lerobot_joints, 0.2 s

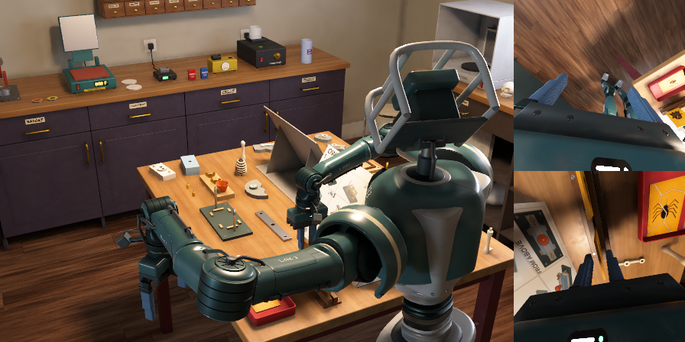R joints 85 36 -101 108 -98 78 96, 414 -119 118, 0 0 -100, 38 92 0, 24. L joints -19 105 20 109 103 -86 38, 380 426 266, 0 0 -100, 26 -97 0, 110. Torso joints 502. Base. Camera -427 1039 1053, 60 -67 -44, -75 -66 -1
{"right_j1.pos": 85.4, "right_j2.pos": 35.7, "right_j3.pos": -101.4, "right_j4.pos": 108.0, "right_j5.pos": -98.0, "right_j6.pos": 77.8, "right_j7.pos": 96.2, "right_grip.pos": 22, "left_j1.pos": -19.3, "left_j2.pos": 104.8, "left_j3.pos": 20.1, "left_j4.pos": 108.7, "left_j5.pos": 103.4, "left_j6.pos": -85.6, "left_j7.pos": 38.3, "left_grip.pos": 100, "t1.pos": 502.0, "forward.pos": 0.0, "left.pos": 0.0, "turn_left.pos": 0.0}

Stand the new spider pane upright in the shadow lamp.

{"right_j1.pos": 85.0, "right_j2.pos": 35.6, "right_j3.pos": -101.6, "right_j4.pos": 107.9, "right_j5.pos": -98.5, "right_j6.pos": 77.4, "right_j7.pos": 96.2, "right_grip.pos": 22, "left_j1.pos": -19.3, "left_j2.pos": 104.8, "left_j3.pos": 20.1, "left_j4.pos": 108.7, "left_j5.pos": 103.4, "left_j6.pos": -85.6, "left_j7.pos": 38.3, "left_grip.pos": 100, "t1.pos": 502.0, "forward.pos": -0.1, "left.pos": -0.2, "turn_left.pos": 0.0}
